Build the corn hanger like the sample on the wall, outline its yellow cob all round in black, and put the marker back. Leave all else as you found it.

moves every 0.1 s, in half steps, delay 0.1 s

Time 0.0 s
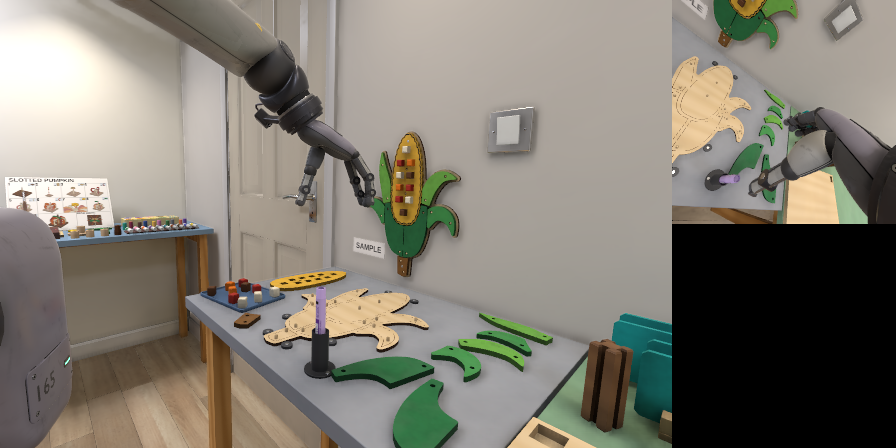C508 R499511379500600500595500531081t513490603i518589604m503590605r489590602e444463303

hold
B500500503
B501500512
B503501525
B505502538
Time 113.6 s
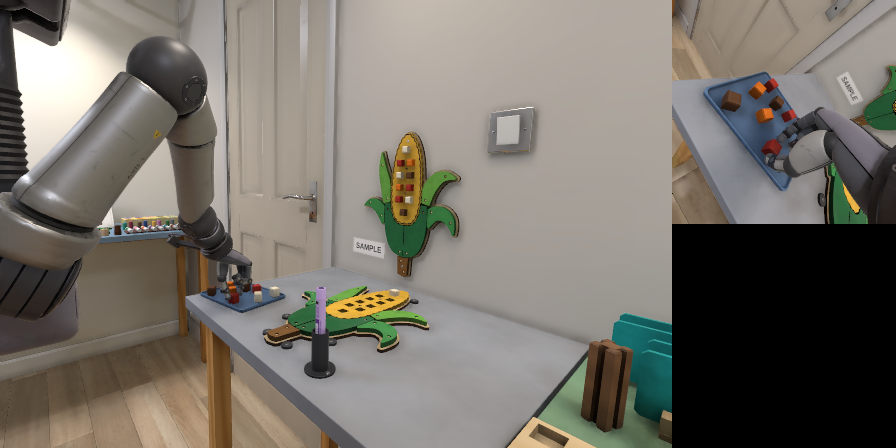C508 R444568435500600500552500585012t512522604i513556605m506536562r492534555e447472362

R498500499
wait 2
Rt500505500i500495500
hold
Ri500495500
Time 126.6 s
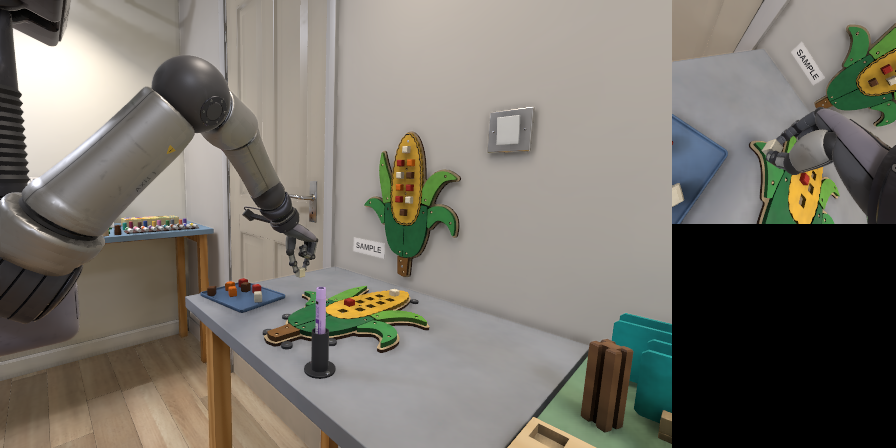C508 R483555445500600500573500569006t513526604i513551605m506538553r492535547e456479361

R628506480499506497500e553552488
R627510482499506497500
R620518483501506498500
R605530486
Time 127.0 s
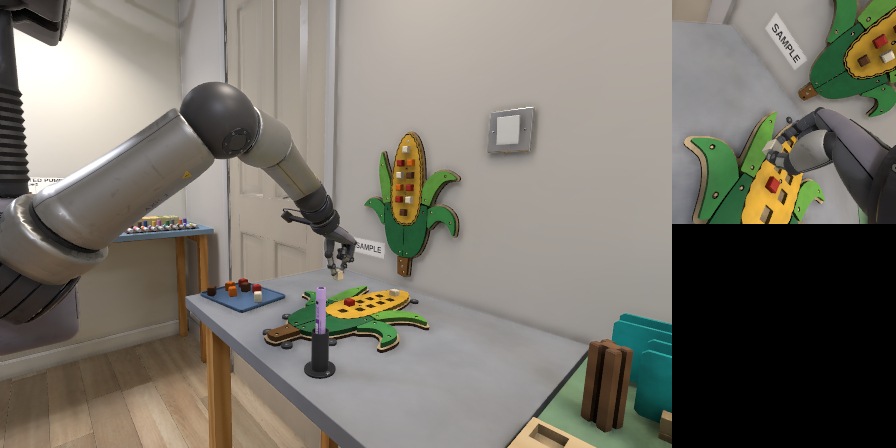C508 R506555441500600500575500566005t513526604i513551605m506538553r491536547e465487358

R577538490500504500500
R542542494
R517536498
hold
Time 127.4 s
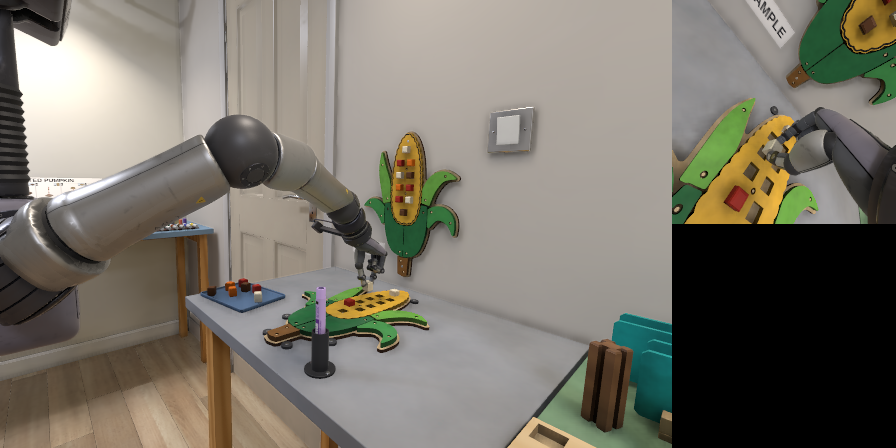C508 R521562439499600500576501564005t513526604i513551605m506538553r491536547e470496360

hold
hold
hold
hold
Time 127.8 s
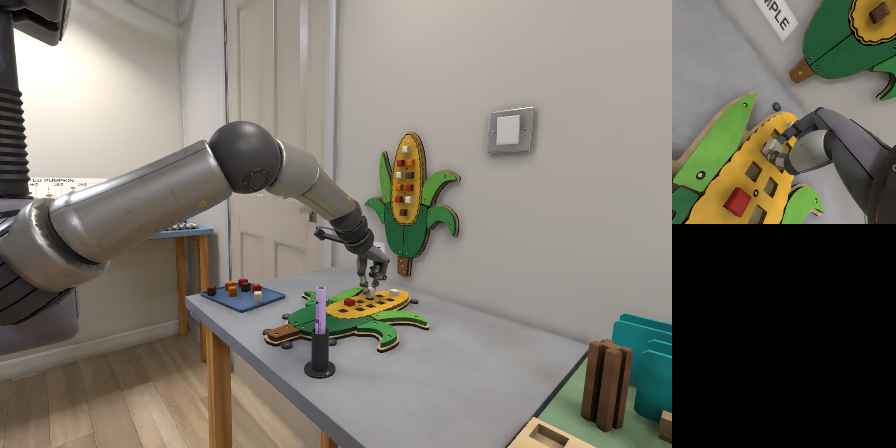C508 R521564439500600500577501564005t513526604i513551605m506538553r491536547e471497360

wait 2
R497500501499502497500
R497500501498504496500
R499504502497506498500
R499508502
R499512502498502499500
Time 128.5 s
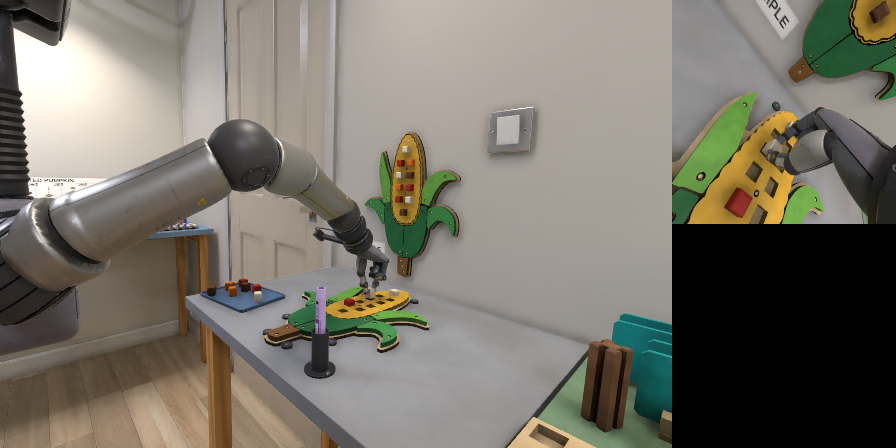C508 R521565439501600499578500563005t513526604i513551605m506538553r491536547e470496362

R497512501
R496510500
hold
hold
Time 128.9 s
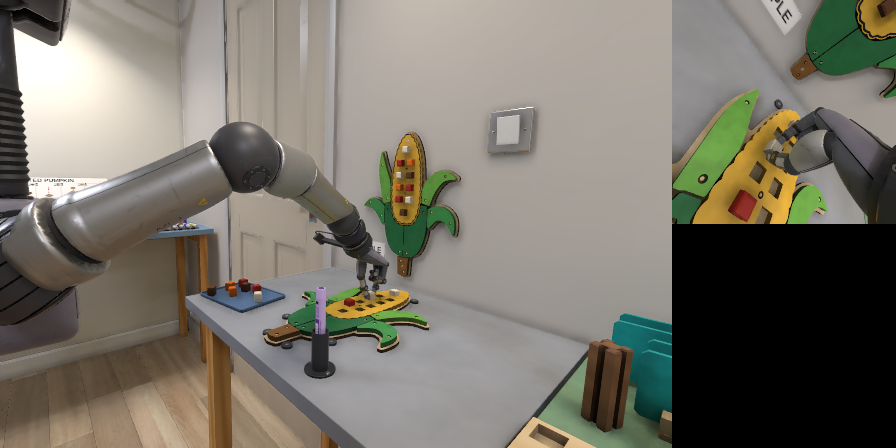C508 R521567439501600498578500562005t512526604i513551605m506538553r491536547e470497363

hold
hold
Rt501509498i501492498
Rt500502500i500498500
Rt500499500i500501500
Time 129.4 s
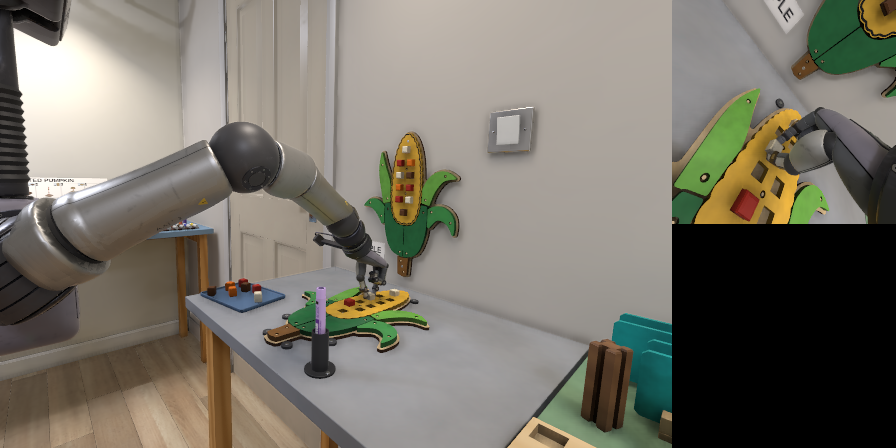C508 R521568439501600498578500562006t512526604i513551605m506538553r491536547e470497363

Rt500498500i500502500
Rt500498499i500502499
Rt500498500
hold
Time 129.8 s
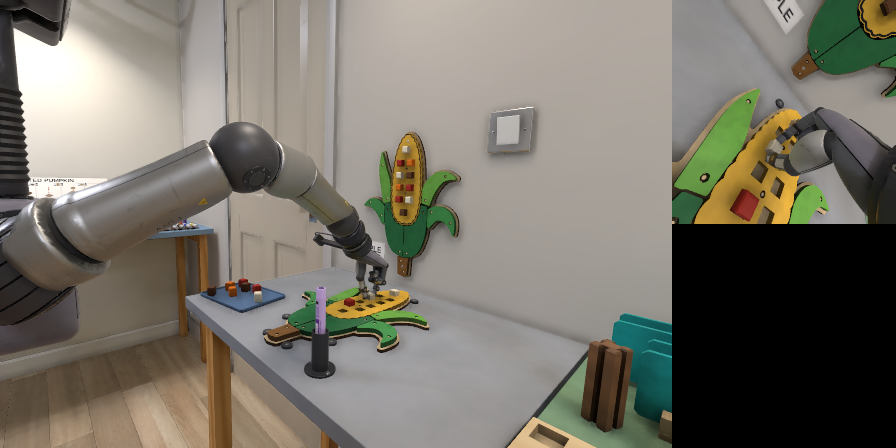C508 R521568439501600498578500562009t512524604i513553605m506538553r491536547e470497363

Ri500502500m500499504r500499504
Ri500502501m500500505
Rm500500505r501499505
Rm500498504r501499504
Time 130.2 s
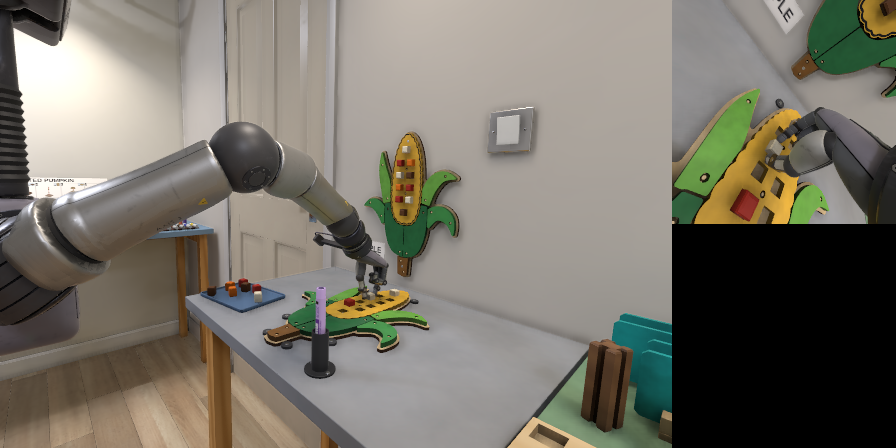C508 R521568439501600498578500562012t512522604i513556605m506537557r491535551e470497363

Rm500499504r500499504
hold
hold
R497480501m499500502
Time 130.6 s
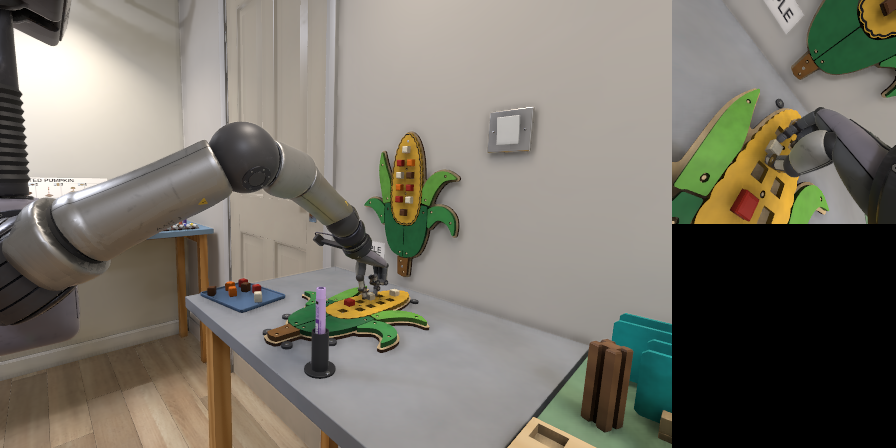C508 R521568439501600498578500562011t512522604i513556606m506536561r491534555e470497363

R492460502
R473442508500498500500e490476485
R444440514500496500500e482466487
R413450524500492500500e473458494
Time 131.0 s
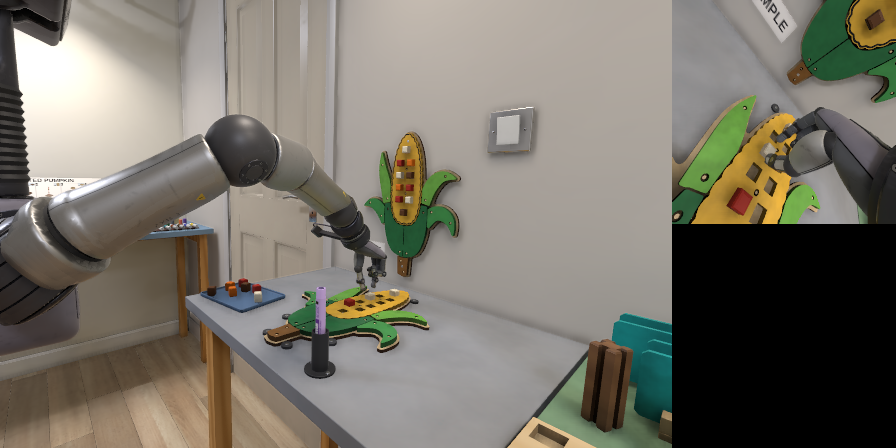C508 R519561440501600498578500563011t512522604i513556606m505536562r491534555e469495362

R390466532500490500500e466454504
R378480537500488500500
R374488537502488501500
R374492537502486501500
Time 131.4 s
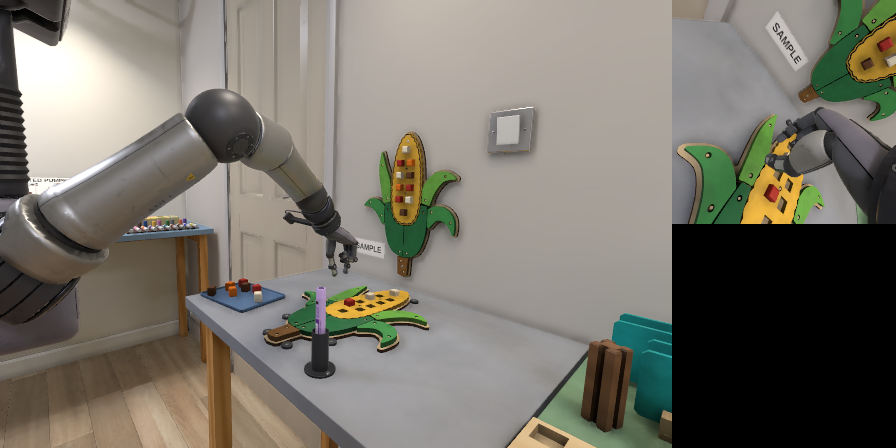C508 R501556445501600498574500567011t512522604i513556606m505536562r491534555e464487362

R374494537502486501500
R374498537502486501500e459472527
R374502537499486502500e460478530
R375506535499486502500e458482534
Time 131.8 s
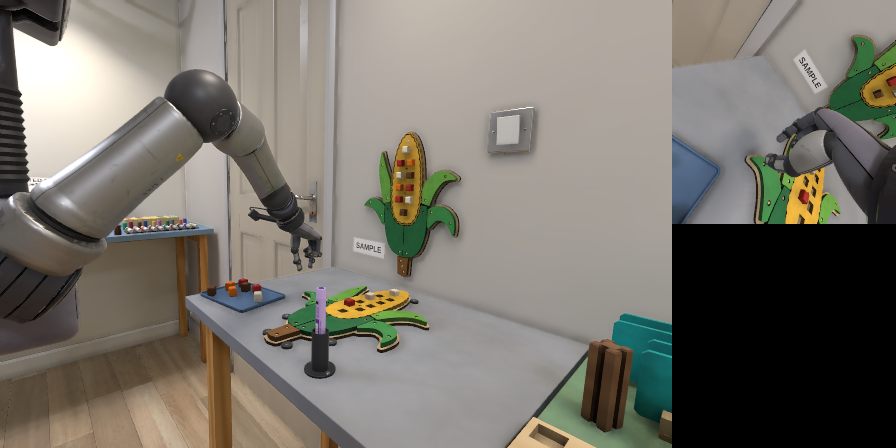C508 R480555452501600500569500573011t512522604i513556606m505536562r491534555e456481366

R375510535501486503500e453482538
R375510535502486501500e450484540
R376512536502488501500e448488544
R387516533500490500500e448494544
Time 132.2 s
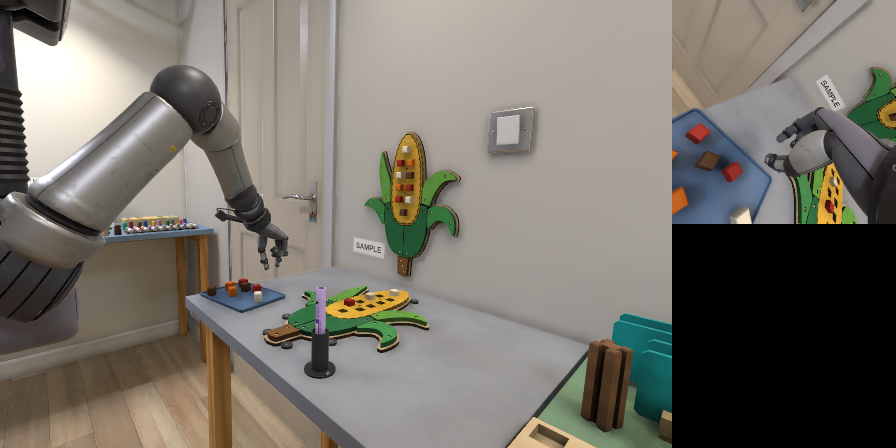C508 R459557458500600500562500578011t512522604i513556606m505536562r491534555e448477372

R401520529500492500500e453498542
R429526520
R455530511
R478522506
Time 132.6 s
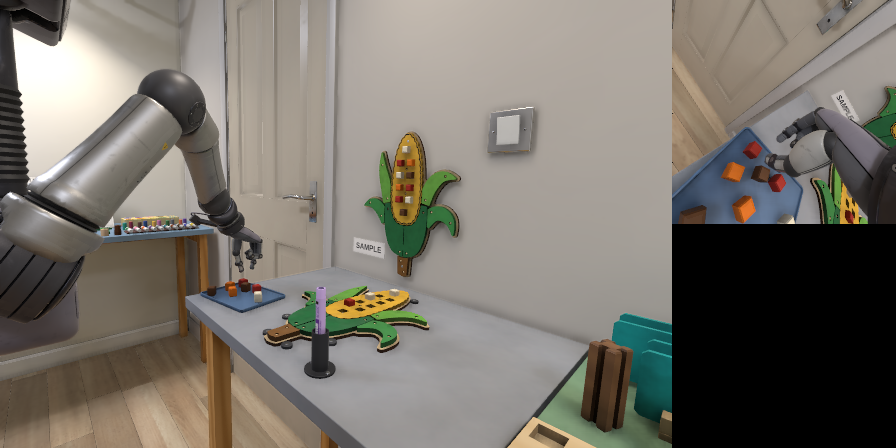C508 R443560463501600500559500581011t512522604i513556606m505536562r491534555e440477380

R492512502
hold
hold
hold
hold
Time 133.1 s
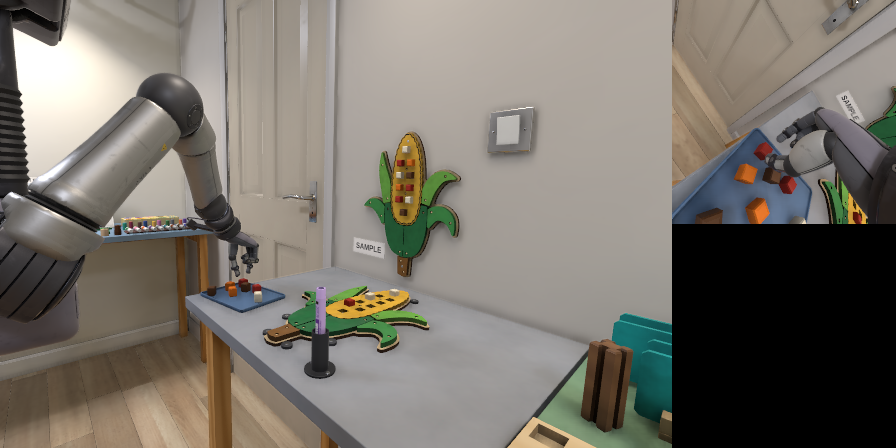C508 R442563463500600500559500581011t512522604i513556606m505536562r491534555e438477382

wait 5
R500510500
R498522499
R498530499
R498528499
R500518500
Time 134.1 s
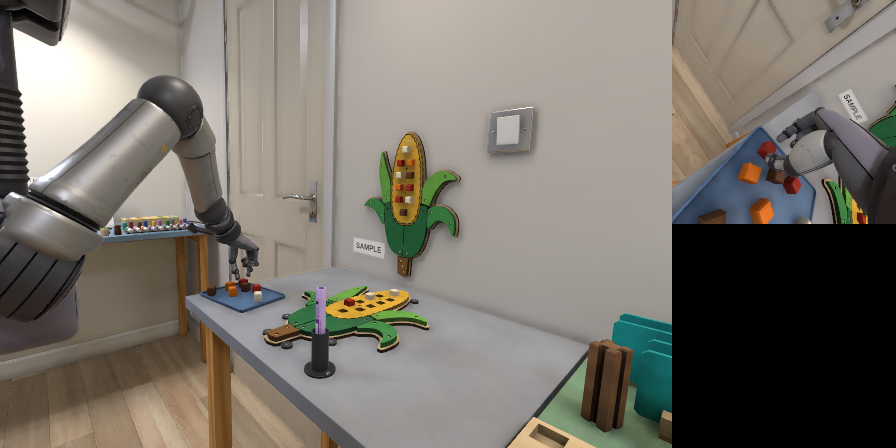C508 R441566463500600500559500581011t512522604i513556606m505536562r491534555e437478384

hold
hold
hold
Rt501504500i500495500
Rt500505500i500494500
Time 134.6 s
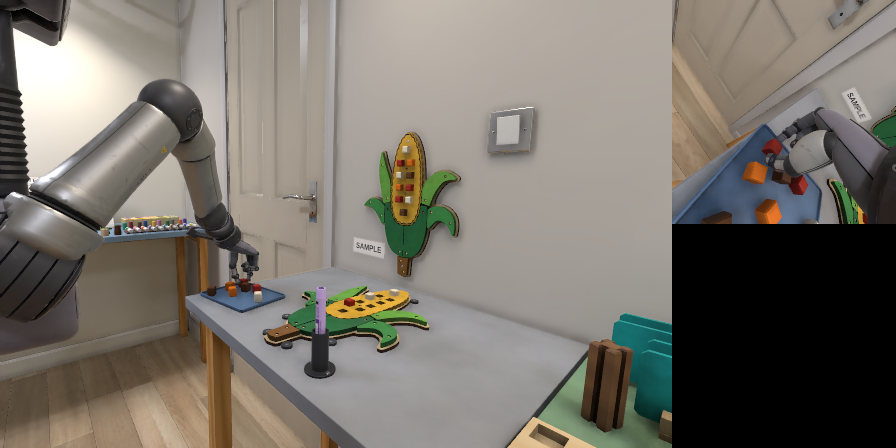C508 R442568463500600500559500581011t512522604i513556606m505536562r491534555e436479385

Ri500494500
Rt500501500i500498499
Rt501505498i501493497m500501499r500500499
Rt502511497i502488496m501500497r500500498
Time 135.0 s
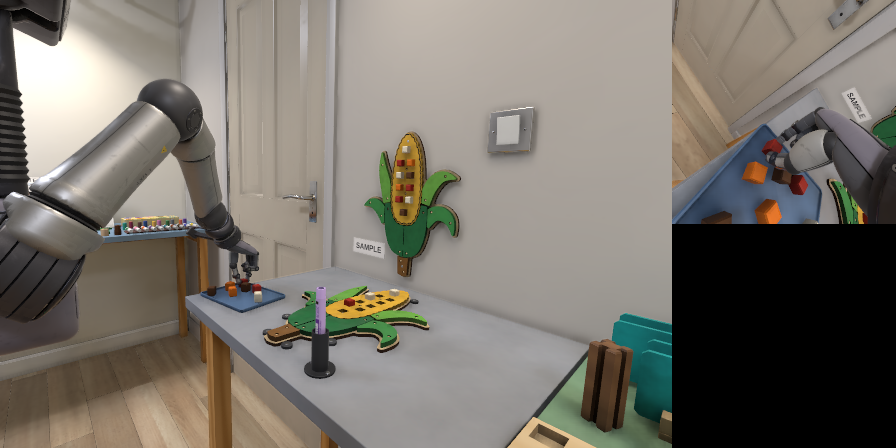C508 R442568463500600500559500581007t512525605i513552606m505536563r491534555e436479385

Rt502515495i502486495r500500497
Rm500500497
Rm500500497r500500498
Rr500500498
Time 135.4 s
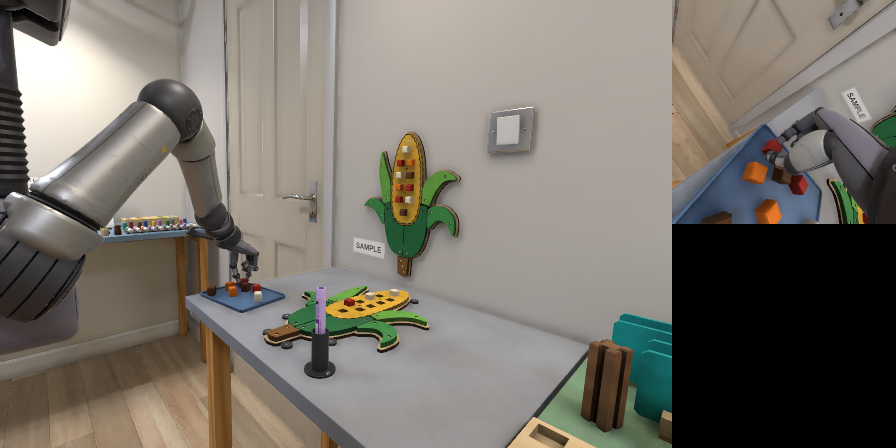C508 R442568463500600500559500581005t513526604i513550605m506536560r491534553e436479385

Rm500500497r500500498
hold
Rm500500497r500501498
R498490499
R498474499
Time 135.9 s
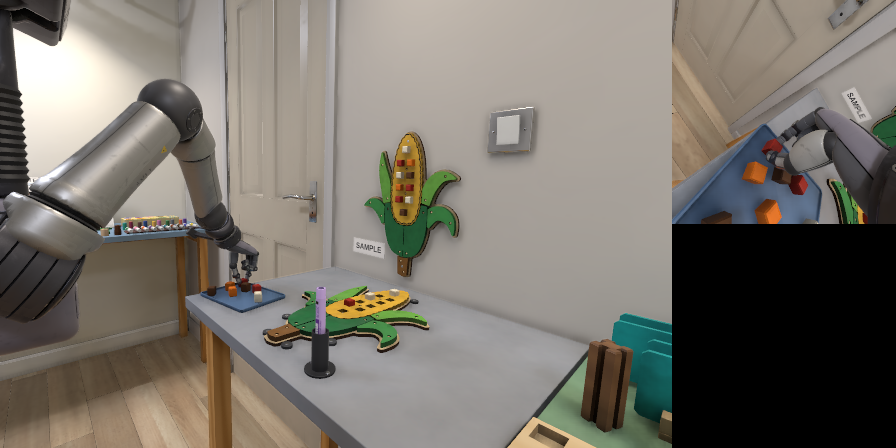C508 R442568463500600500559500581005t513526604i513550605m506537555r491534549e436479385

R508454498m500501498r500501498
R525436493502502501500
R553434488502504501500e544492451
R584448481500506500500
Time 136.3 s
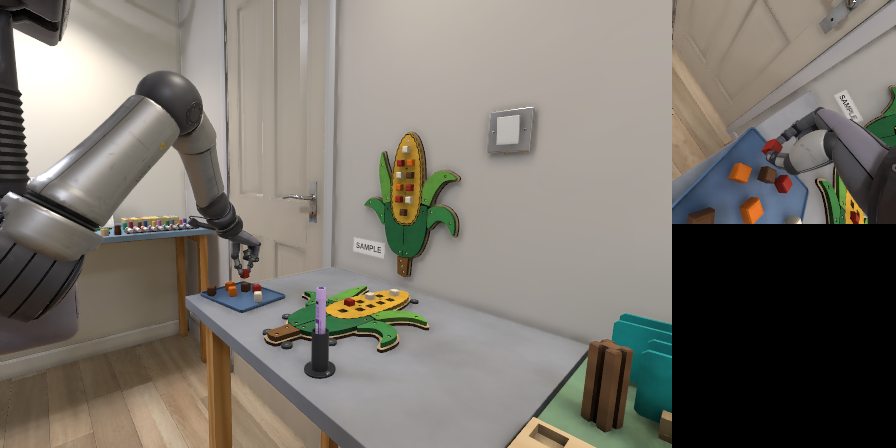C508 R444560463500600500559499580006t513526604i513550605m506538553r491536547e438477381

R608466476500508500500
R620480474500508500500
R623488473500510500500
R623492473498510499500
